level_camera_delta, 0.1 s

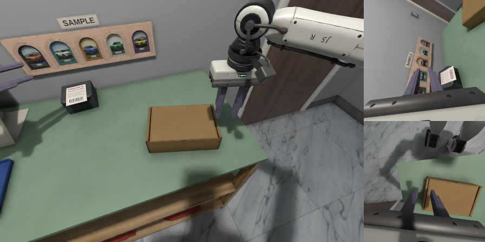R 135 370 341, 0 100 -1, -100 0 -8, 40. L -454 269 406, 44 21 87, 35 86 -38, 27. Base. Head -2 50. Camera 1282, 0 77 64, 100 0 0

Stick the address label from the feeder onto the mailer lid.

R500500500 L491522477499509512500 B500500500
